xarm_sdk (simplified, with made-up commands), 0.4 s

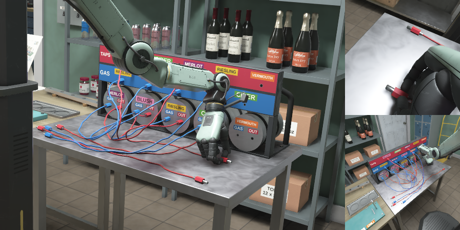R 542 -321 5, 19 -30 -94, -98 2 -20, 2, tips 22 40 128, 25 69 129, 8 52 83, -13 49 74. Base. Camera -860 -985 558, 82 51 -25, 54 -84 7
arm.set_servo_cartesian([541.6, -321.2, 5.1, -167.8, -16.8, -94.7])
arm.set_gripper_position(14)
arm.move_thumb(22.2, 39.6, 128.4)
arm.move_index(24.5, 68.8, 129.3)
arm.move_middle(8.1, 52.4, 82.7)
arm.move_ring(-13.3, 48.8, 73.7)
base.move(0.0, 0.0, 0.0)

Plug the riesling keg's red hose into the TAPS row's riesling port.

arm.set_servo_cartesian([541.1, -322.1, 21.1, -167.8, -16.8, -94.7])
arm.set_gripper_position(0)
arm.move_thumb(23.2, 44.8, 126.5)
arm.move_index(25.5, 64.8, 128.4)
arm.move_middle(8.1, 52.4, 77.5)
arm.move_ring(-13.3, 50.4, 68.7)
base.move(0.1, 0.0, 0.0)
